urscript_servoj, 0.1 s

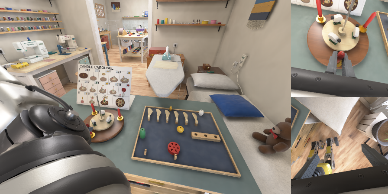R joints 161 65 -120 108 128 -115 44, 300 -320 454, 0 0 -100, 0 -100 0, 110. L joints 34 124 -120 127 -60 -41 -18, 126 545 89, 59 39 -71, 55 -84 0, 13. Torso joints 416. Base. Head 50 34. Camera 97 68 538, 53 63 -56, 77 -64 0
servoj([2.8106, 1.1386, -2.0976, 1.8864, 2.2335, -2.0126, 0.7648]) # right
rq_move(0) # right
servoj([0.5987, 2.1714, -2.0952, 2.2245, -1.0447, -0.7145, -0.3069]) # left
rq_move(225) # left
set_torso([0.416])
set_base([0.000, 0.000, 0.0000])
set_head([0.8712, 0.5926])

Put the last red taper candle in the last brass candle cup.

servoj([0.6062, 2.1449, -2.1104, 2.2103, -1.0392, -0.7316, -0.3111]) # left
rq_move(254) # left
